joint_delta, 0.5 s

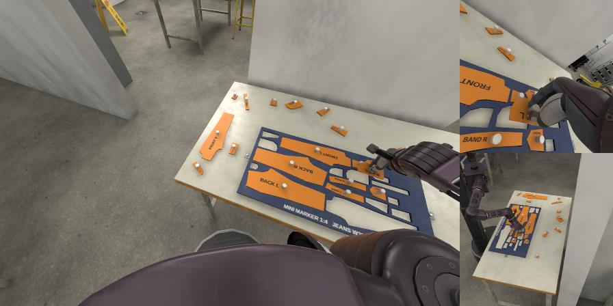R joints 91 113 -111 125 40 -64 83, 287 -501 878, 0 1 -100, 57 -82 -1, 6, tips 13 29 104, 20 46 106, 5 47 105, -8 34 51, -17 32 47. Torso joints 637. Base. Camera 117 -15 1344, 53 -7 -85, -14 -99 0

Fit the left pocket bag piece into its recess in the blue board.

R489486448487448551526494t500503499i500498499m500499500r500500500l500500500
